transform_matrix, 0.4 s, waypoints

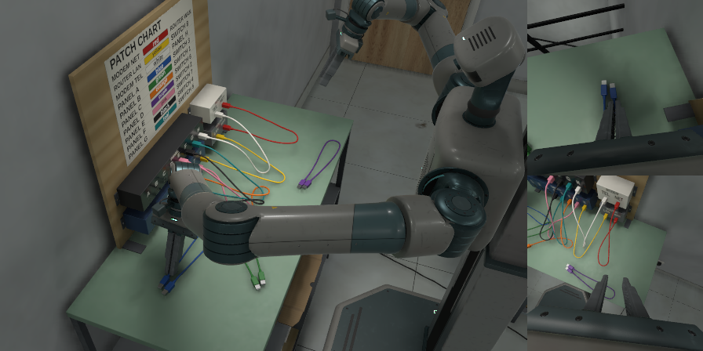R 471 -347 259, 36 10 -93, 25 -97 -1, 34. L 680 321 17, 3 42 -91, 100 -7 0, 4. Base. Camera 211 977 1054, 24 -70 -67, -94 -34 2
right matrix: 0.897 0.254 0.361 0.471 0.234 -0.967 0.100 -0.347 0.375 -0.005 -0.927 0.259; gripper: 0.034
left matrix: 0.066 0.997 0.032 0.680 0.905 -0.073 0.419 0.321 0.420 0.001 -0.907 0.017; gripper: 0.004
base: 0.000 0.000 0.000

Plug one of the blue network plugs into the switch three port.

right matrix: 0.897 0.254 0.361 0.471 0.234 -0.967 0.099 -0.347 0.375 -0.005 -0.927 0.259
left matrix: 0.115 0.992 0.053 0.681 0.900 -0.126 0.418 0.321 0.421 -0.001 -0.907 0.019; gripper: 0.000
